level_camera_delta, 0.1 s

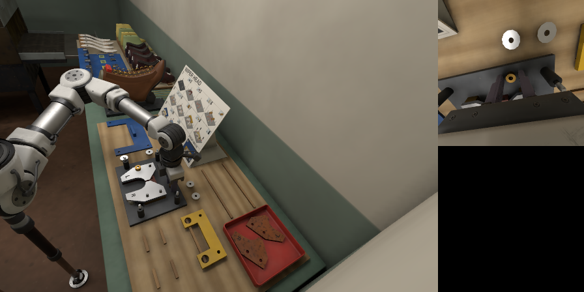R -84 611 470, 0 100 0, 49 0 -87, 32. Base. Camera 649, 10 65 76, 99 -15 0

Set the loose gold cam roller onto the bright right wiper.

R500500500500500500468 B500500500
